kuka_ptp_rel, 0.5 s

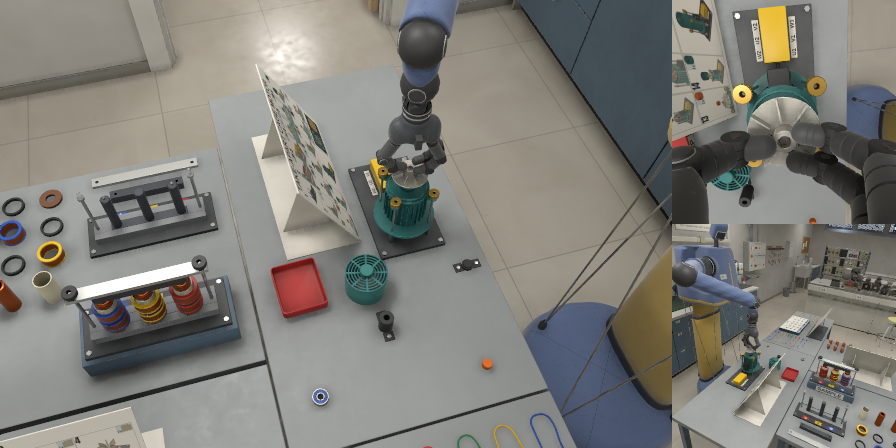R joints 103 53 -125 117 -66 -2 -20, 630 -346 229, -3 0 -100, -99 16 3, 11, tips 0 -19 159, 15 16 160, -15 13 160. Torso joints 902. Base. Camera 1033 484 1357, -15 -54 -83, -96 27 0

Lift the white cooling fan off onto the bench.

PTP_REL {A1 1.70, A2 0.51, A3 1.10, A4 0.84, A5 -1.94, A6 1.59, A7 0.50}
GRIP(0.0)
SET_index({index_x 0.0, index_y -1.4, index_z -0.6})
